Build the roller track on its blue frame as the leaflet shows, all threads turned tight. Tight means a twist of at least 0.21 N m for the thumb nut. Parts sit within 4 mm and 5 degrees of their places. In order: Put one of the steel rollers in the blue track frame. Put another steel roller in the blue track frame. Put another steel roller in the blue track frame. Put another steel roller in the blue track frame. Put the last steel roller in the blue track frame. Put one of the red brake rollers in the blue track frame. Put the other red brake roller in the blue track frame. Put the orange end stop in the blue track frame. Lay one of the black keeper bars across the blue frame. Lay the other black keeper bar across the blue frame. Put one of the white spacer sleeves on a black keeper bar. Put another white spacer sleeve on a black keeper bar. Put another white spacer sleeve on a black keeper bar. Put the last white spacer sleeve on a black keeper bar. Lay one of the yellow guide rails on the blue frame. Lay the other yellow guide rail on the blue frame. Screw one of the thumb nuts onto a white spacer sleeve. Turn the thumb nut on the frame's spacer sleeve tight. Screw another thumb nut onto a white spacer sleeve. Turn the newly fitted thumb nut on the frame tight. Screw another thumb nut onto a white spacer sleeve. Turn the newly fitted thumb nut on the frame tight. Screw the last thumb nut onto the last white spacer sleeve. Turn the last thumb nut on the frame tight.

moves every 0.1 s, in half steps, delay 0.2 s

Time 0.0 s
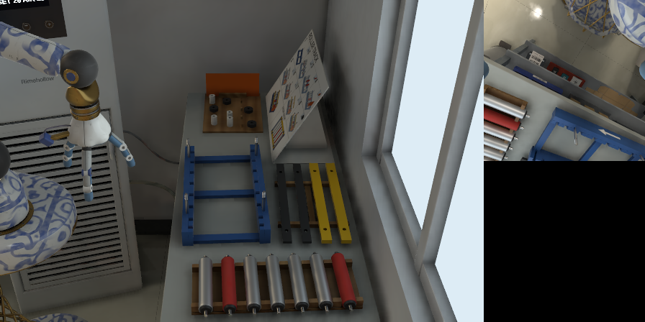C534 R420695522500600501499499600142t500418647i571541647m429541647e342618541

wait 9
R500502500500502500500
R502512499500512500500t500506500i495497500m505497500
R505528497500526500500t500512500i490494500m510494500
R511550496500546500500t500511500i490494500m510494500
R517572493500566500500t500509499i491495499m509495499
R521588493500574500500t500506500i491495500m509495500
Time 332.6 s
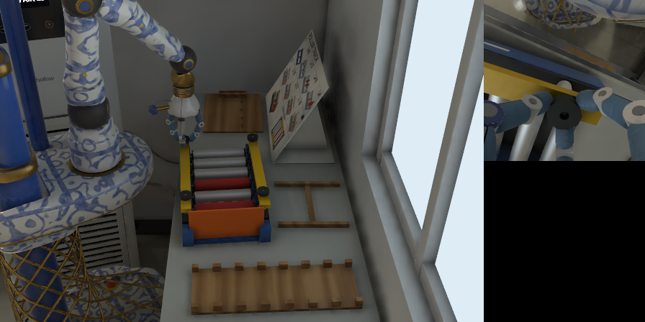C534 R458737622496600500527501596026t500479646i519510646m483510646e407619595

R497500499496616500500
R497500499497616499500
R497502499497614499500
R498502501497614502500
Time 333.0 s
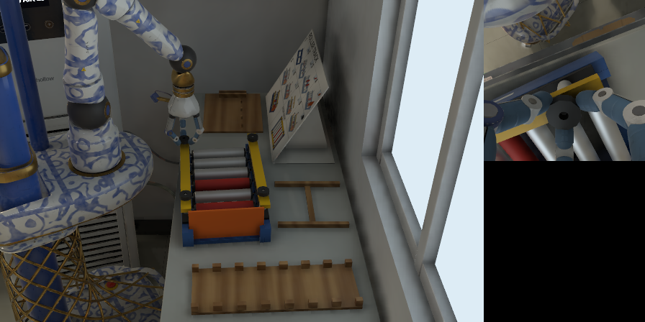C534 R458737622497600500593503536026t500479646i519510645m483510646e405618601

R498500501497616502500
R498500501496616500500
R498500501496614500500
R498500501496614500500
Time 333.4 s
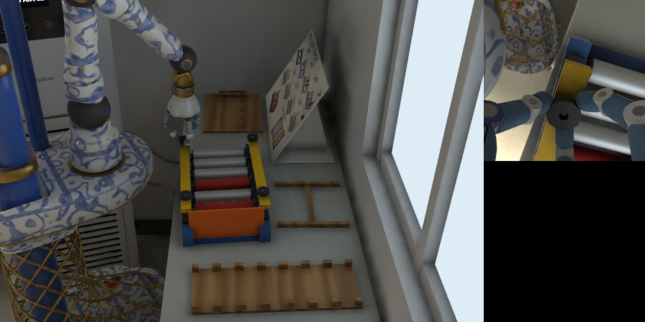C534 R458737622496600500594504465026t500479646i519510645m482511646e404618603

R498500501497614499500i490495496m509492495
R498500501497614499500
R498500501496614500500
R498500501496614500500
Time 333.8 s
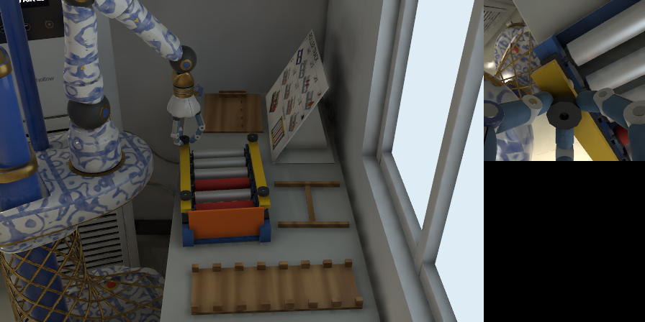C534 R458737622496600500539502408026t500479646i519511645m482510646e404618604

R498500501496614500500
R498500501496608500500
R498500501497570499500
hold
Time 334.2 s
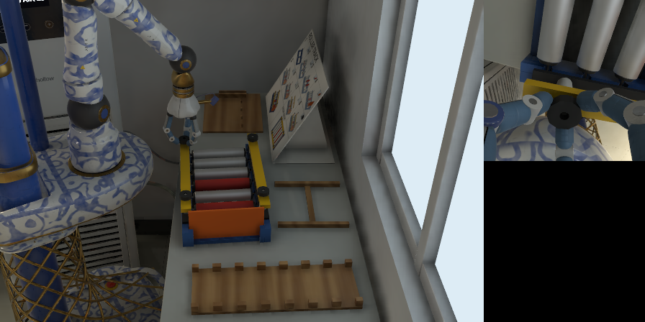C534 R458737622496600500460498408026t500479646i519511645m482510646e404618605

R498500501500504500500
hold
Rt500505498i492496497m507494497
R500500500500496500500t500502499i497499499m502498499
R500500500501492502500t500499500i501500500m499500500
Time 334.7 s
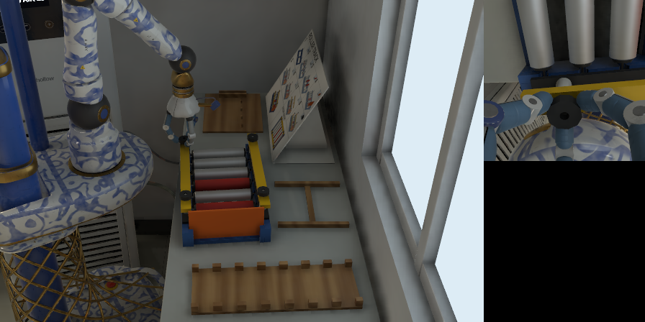C534 R458737622497600500449498414026t500479646i519510646m483510646e404618604

R498500501501482502500t500499500i501501500m499501500
R498500501500476500500t500498500i502501500m499501500
R500500500500482496500t500498500i502501500m498501500
R500500500500484493500t500497500i502501500m497502500e493500476
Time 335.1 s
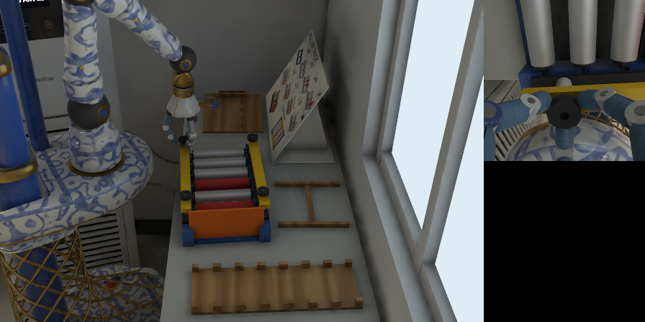C534 R458737622496600500459498409030t500477646i521512646m481511646e404618605

R500500500501456495500
R500500500502418499500t500498500m497501500
R500500500500398500500t500498500m498501500
R500500500500394500500m498501500
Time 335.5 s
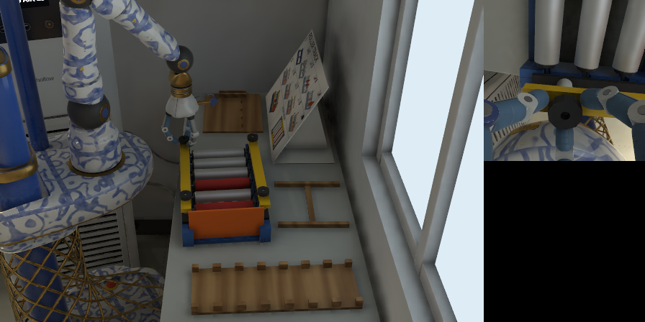C534 R458737622499600500481500402035t500474646i523513646m479513646e403618601

R500500500500394500500e504502486
R500500500500394500500i501501500
R500500500500394500500
R500498500500396500500
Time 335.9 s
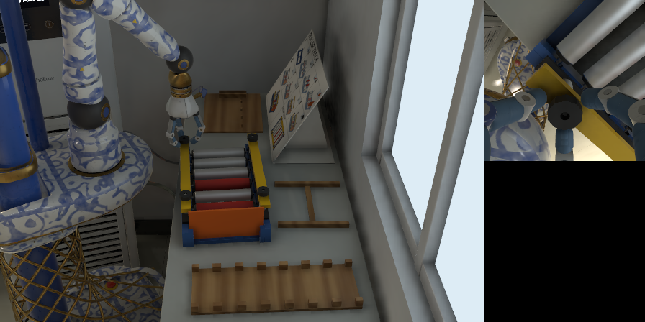C534 R458737622500600500555500416038t500473646i523513646m476514646e403619599

R500498500500396500500
R500500500500394500500e509502476
R502500499500394500500
R502500499500394500500
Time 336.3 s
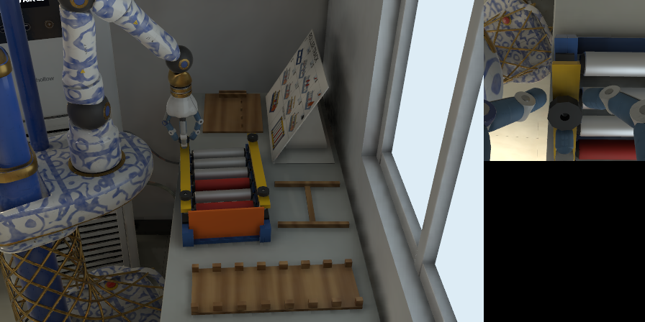C534 R458737622500600500597500477039t500473646i524514646m476514646e404619595

R500498500500394500500e515512454
R500498500500394500500
R502500499500396500500e527520438
R500500500500396500500
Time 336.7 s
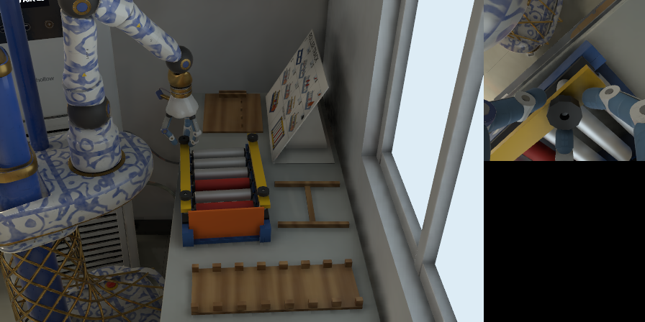C534 R458737622500600500586500551039t500473646i524514646m476514646e408621586

R500500500500396500500
R500498500499396498500e535536432
R502498499499396498500
R502500499499394498500
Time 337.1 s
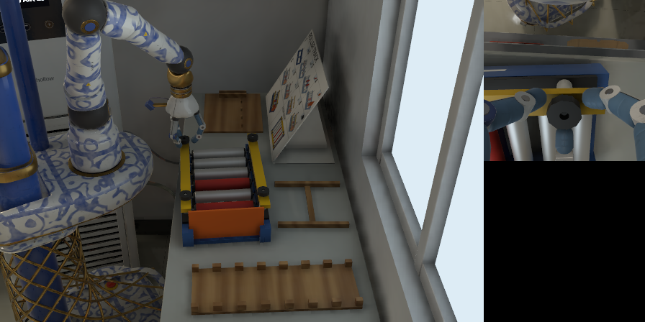C534 R458737622500600501517500598039t500473646i524514646m476514646e414627572

R500500500500394500500
R501500502498396501500e542552444
R500498500499396498500
R500500500499402498500
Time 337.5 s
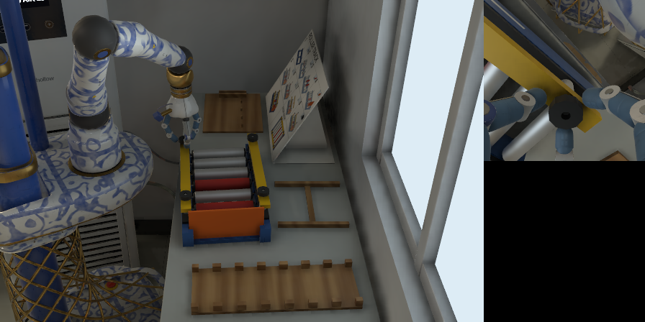C534 R458737622499600501444499583039t500473646i524514646m476514646e422637559

R500500500499438498500
R501500502498476501500
hold
hold
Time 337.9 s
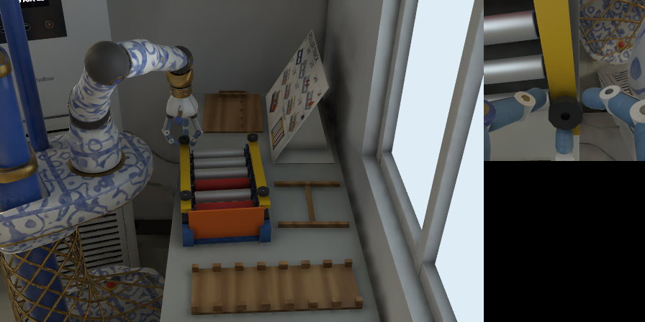C534 R458737622500600500412500548039t500473646i524514646m476514646e427644553

R497500499500502500500t500502500i499499500m502499500
R497498499500504500500t500508500i494497500m507496500
R497498499500506500500t500504500i498499500m502499500
R500500500500510500500t500503499i495497499m505497498
